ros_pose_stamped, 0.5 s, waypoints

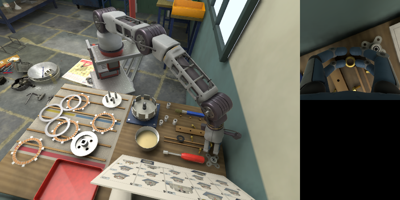R 1133 223 10, 29 19 -94, 56 -83 0, 5, tips 18 -13 128, 18 7 126, -18 20 131, -18 -19 131. Camera 1223 -175 626, -56 31 -77, 43 90 5
pose: {position: {x: 1.1329, y: 0.2233, z: 0.0104}, orientation: {x: -0.941, y: -0.290, z: -0.168, w: 0.051}}
gripper: {position: 0.0046}
thumb: {thumb_x: 0.0184, thumb_y: -0.0133, thumb_z: 0.1277}
index: {index_x: 0.0184, index_y: 0.0073, index_z: 0.1264}
middle: {middle_x: -0.0184, middle_y: 0.0196, middle_z: 0.1306}
ring: {ring_x: -0.0184, ring_y: -0.0190, ring_z: 0.1308}

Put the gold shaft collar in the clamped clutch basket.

pose: {position: {x: 1.1334, y: 0.2240, z: 0.0254}, orientation: {x: -0.941, y: -0.290, z: -0.168, w: 0.051}}
gripper: {position: 0.0006}
thumb: {thumb_x: 0.0184, thumb_y: -0.0114, thumb_z: 0.1272}
index: {index_x: 0.0184, index_y: 0.0047, index_z: 0.1255}
middle: {middle_x: -0.0184, middle_y: 0.0061, middle_z: 0.1241}
ring: {ring_x: -0.0184, ring_y: -0.0050, ring_z: 0.1238}
